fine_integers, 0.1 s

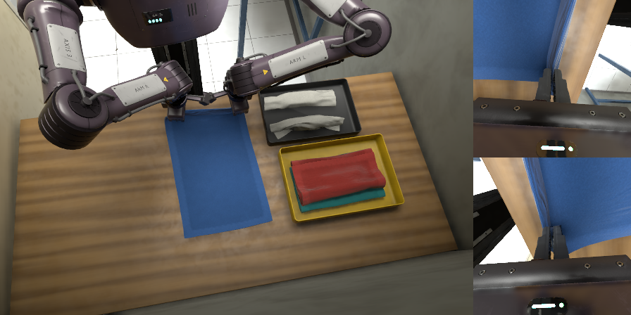R 180 -42 50, -14 1 -99, 93 -33 -14, 4. L 208 136 47, -14 0 -99, -99 5 14, 4. Base. Camera 693 -45 1012, -30 13 -94, 30 95 3
18008,-4228,4969,-24874,-17573,1609,393,20833,13607,4669,20945,-22011,-1505,394,0,0,0

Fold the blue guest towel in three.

18011,-4452,4831,-24883,-17674,1679,0,20995,13843,4517,20976,-22057,-1579,0,-1,7,-2
